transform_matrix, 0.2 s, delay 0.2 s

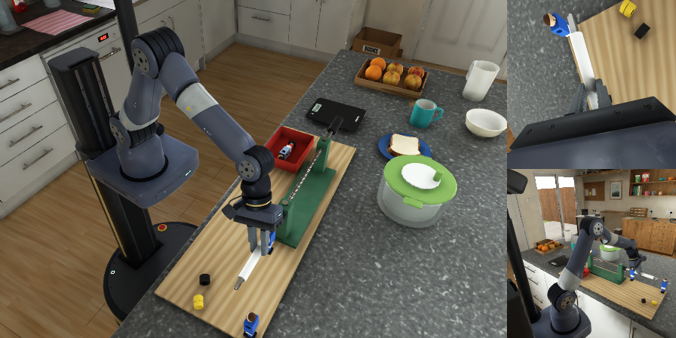R 611 -104 141, 25 -27 -93, -97 -13 -22, 20. Base. Camera 894 -537 899, -42 60 -69, 82 58 1
matrix: 0.057 -0.966 0.252 0.611 -0.955 -0.127 -0.269 -0.104 0.292 -0.225 -0.930 0.141; gripper: 0.020
base: 0.000 0.000 0.000

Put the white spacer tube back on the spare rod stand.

matrix: 0.059 -0.966 0.250 0.607 -0.955 -0.127 -0.267 -0.069 0.290 -0.224 -0.931 0.140; gripper: 0.001
